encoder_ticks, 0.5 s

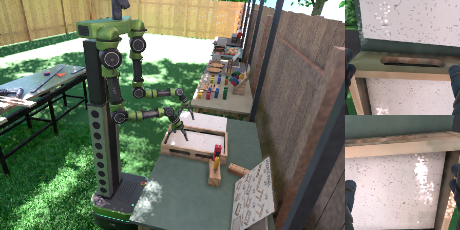R joints -33 -2 94 -21 -56 -140, 469 -1 921, 3 9 -100, -100 -2 -3, 126, tips 0 -75 146, 12 73 147, -12 73 147. L joints 26 -6 99 25 -58 148, 468 346 922, 2 -8 -100, 100 -2 3, 126, tips 0 75 145, 12 -74 146, -12 -73 146. Torso joints 797. Base. Camera 698 -1441 1867, -17 87 -46, 97 22 6
1672,2029,3122,1809,1413,453,126,0,-75,146,12,73,147,-12,73,147,2339,1984,3169,2330,1384,3737,126,0,75,145,12,-74,146,-12,-73,146,797,0,0,2048

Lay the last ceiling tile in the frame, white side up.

1673,2029,3123,1809,1413,453,126,0,-75,146,12,73,147,-12,73,147,2339,1983,3170,2330,1384,3738,126,0,75,146,12,-73,146,-12,-74,146,797,14,121,2048
